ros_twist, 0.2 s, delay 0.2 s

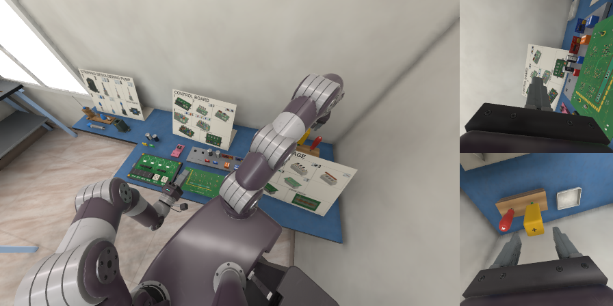R 41 -733 259, 7 -21 -98, 95 31 0, 65. L 340 -150 201, 26 -96 0, 1 0 -100, 0. Base. Head -49 57. Camera -14 -56 850, 36 -40 -84, -75 -66 0

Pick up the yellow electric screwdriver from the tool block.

right_twist: {linear: {x: -0.006, y: -0.026, z: -0.146}, angular: {x: 0.00, y: 0.00, z: 0.14}}
right_gripper: {position: 0.065}
left_twist: {linear: {x: 0.000, y: 0.000, z: 0.000}, angular: {x: 0.00, y: 0.00, z: 0.00}}
left_gripper: {position: 0.000}
cmd_vel: {linear: {x: 0.000, y: 0.000}, angular: {z: 0.00}}
head: {pan: 0.00, tilt: 0.00}
